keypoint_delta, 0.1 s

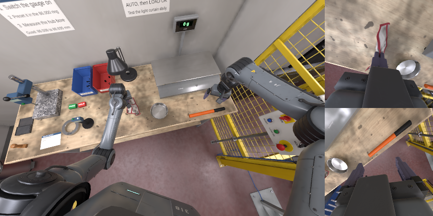R 329 634 311, 0 100 0, 96 0 -28, 94. L -260 733 341, -5 99 12, 92 0 39, 3. Base. Camera 902, 0 93 36, 100 0 0

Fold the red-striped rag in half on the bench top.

R500500500 L508477500502498508494498505 B500500500
